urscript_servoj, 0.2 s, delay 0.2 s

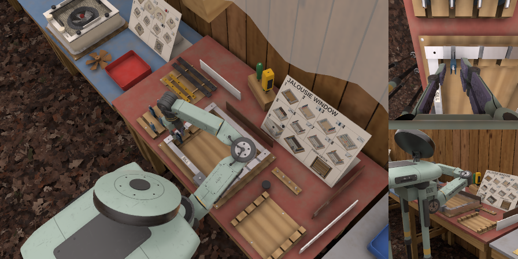R joints 4 109 -74 110 -67 97 20, 474 353 90, 0 0 -100, 100 0 0, 30. Torso joints 584. Base. Camera 117 -482 1520, 25 47 -85, 77 -63 -12
servoj([0.0750, 1.8940, -1.2986, 1.9263, -1.1697, 1.7006, 0.3507])
rq_move(191)
set_torso([0.584])
set_base([0.000, 0.000, 0.0000])

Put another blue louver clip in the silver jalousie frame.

servoj([-0.0989, 1.9872, -1.2948, 1.6640, -1.1192, 1.7850, 0.2986])
